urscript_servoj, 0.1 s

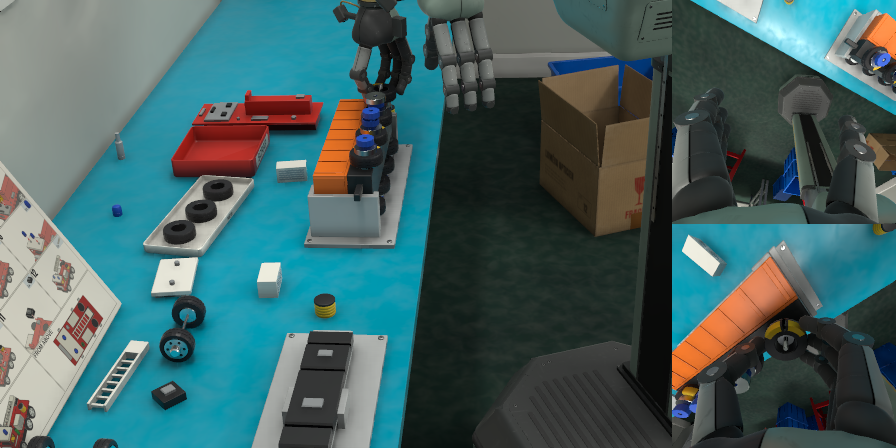R joints 121 39 -120 131 -67 11 -36, 404 -174 147, 0 0 -100, -82 -58 0, 47, tips 0 -31 145, 23 25 145, 0 34 147, -23 25 146. L joints -27 137 50 124 -74 39 -109, 421 242 318, 0 0 -100, 0 -100 0, 126, tips 0 76 145, 23 -74 147, 0 -74 147, -23 -74 147. Torso joints 689. Base. Camera 826 1428 808, -17 -86 -49, -97 24 -7
servoj([2.1131, 0.6734, -2.1026, 2.2951, -1.1655, 0.1913, -0.6336]) # right
rq_move(160) # right
set_thumb([0.000, -0.031, 0.145]) # right
set_index([0.023, 0.025, 0.145]) # right
set_middle([0.000, 0.034, 0.147]) # right
set_ring([-0.023, 0.025, 0.146]) # right
servoj([-0.4783, 2.3862, 0.8784, 2.1667, -1.2846, 0.6841, -1.9022]) # left
rq_move(0) # left
set_thumb([0.000, 0.076, 0.145]) # left
set_index([0.023, -0.074, 0.147]) # left
set_middle([0.000, -0.074, 0.147]) # left
set_ring([-0.023, -0.074, 0.147]) # left
set_torso([0.689])
set_base([0.000, 0.000, 0.0000])

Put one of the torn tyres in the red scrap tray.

servoj([2.1119, 0.6780, -2.0900, 2.2932, -1.1791, 0.1994, -0.2356]) # right
rq_move(191) # right
set_thumb([0.000, -0.020, 0.143]) # right
set_index([0.023, 0.023, 0.146]) # right
set_middle([0.000, 0.022, 0.145]) # right
set_ring([-0.023, 0.023, 0.145]) # right
servoj([-0.4762, 2.3867, 0.8791, 2.1659, -1.2861, 0.6863, -1.9033]) # left
set_base([0.000, 0.000, 0.0001])
